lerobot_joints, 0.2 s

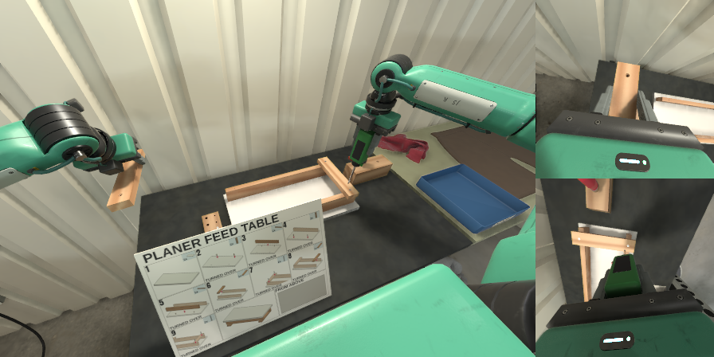R joints 106 76 -99 104 -85 95 100, 520 -481 283, 0 0 -100, -95 -31 0, 42. L joints 92 45 -86 113 -119 77 72, 647 161 307, 59 -8 -80, -1 -100 9, 43. Torso joints 710. Base. Head -20 45. Camera 132 -30 663, 67 -25 -70, -35 -94 0
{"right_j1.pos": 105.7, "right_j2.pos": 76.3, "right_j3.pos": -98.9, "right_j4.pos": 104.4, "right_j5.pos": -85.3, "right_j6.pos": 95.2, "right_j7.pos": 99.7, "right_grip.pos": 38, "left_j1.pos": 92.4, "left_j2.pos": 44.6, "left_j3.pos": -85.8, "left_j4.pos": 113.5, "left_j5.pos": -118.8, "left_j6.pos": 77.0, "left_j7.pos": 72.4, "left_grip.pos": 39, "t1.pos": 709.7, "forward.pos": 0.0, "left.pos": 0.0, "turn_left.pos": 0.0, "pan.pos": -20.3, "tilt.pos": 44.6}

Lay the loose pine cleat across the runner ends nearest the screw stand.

{"right_j1.pos": 105.3, "right_j2.pos": 72.3, "right_j3.pos": -98.3, "right_j4.pos": 102.9, "right_j5.pos": -84.5, "right_j6.pos": 95.0, "right_j7.pos": 94.3, "right_grip.pos": 29, "left_j1.pos": 91.0, "left_j2.pos": 38.0, "left_j3.pos": -86.2, "left_j4.pos": 108.5, "left_j5.pos": -113.9, "left_j6.pos": 77.1, "left_j7.pos": 76.6, "left_grip.pos": 30, "t1.pos": 709.6, "forward.pos": -0.3, "left.pos": 0.0, "turn_left.pos": 0.0, "pan.pos": -20.3, "tilt.pos": 44.6}
